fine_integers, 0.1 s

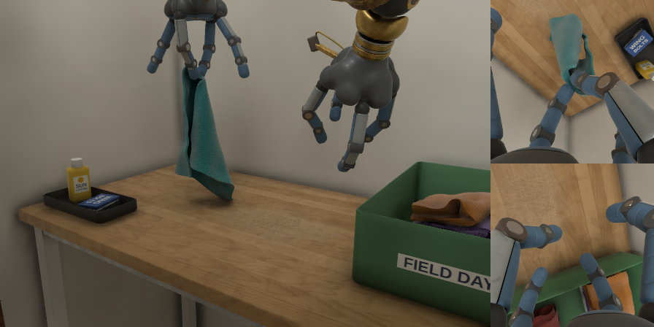R 566 -238 197, 38 35 -86, 53 -84 -12, 42, tips 0 -32 179, 70 0 179, 0 30 179, -70 0 179. L 558 90 316, 0 0 -100, -100 -5 0, 3, tips 0 11 180, 116 0 177, -3 -12 179, -129 0 171. Base. Camera -181 -481 339, 83 50 -25, 52 -86 0
56555,-23763,19678,-27095,-7319,-6878,4222,0,-3231,17878,6992,18,17874,20,2951,17908,-7022,7,17889,55842,8992,31561,-22763,21620,29,341,0,1060,18045,11566,7,17675,-263,-1241,17938,-12876,19,17128,0,0,0

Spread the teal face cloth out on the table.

55555,-21040,18967,-26061,-8400,-7933,4223,0,-3243,17881,6962,19,17871,20,2940,17911,-7001,7,17885,55862,9084,31597,-23231,21120,49,0,0,31,17479,11517,7,17655,25,-14,17282,-12901,18,17128,2,17,2
